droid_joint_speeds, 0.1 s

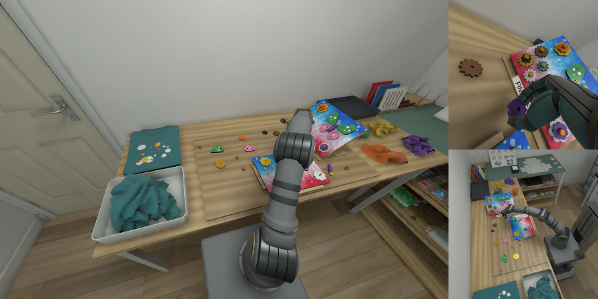R joints 27 41 -18 72 -2 34 23, 513 -392 83, 1 0 -100, 52 -86 1, 30, tips 13 17 104, 17 59 105, 4 59 105. Torso joints 449. Base. Camera 18 138 622, 67 -17 -72, -25 -97 0

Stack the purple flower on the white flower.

[0.36, -0.66, 0.14, 1.00, 0.10, -0.41, -0.56, 0.82, 0.000, 0.000, 0.000, 0.000, 0.000, 0.000, 0.000, 0.000, 0.000, 0.000, 0.000, 0.000, 0.00]
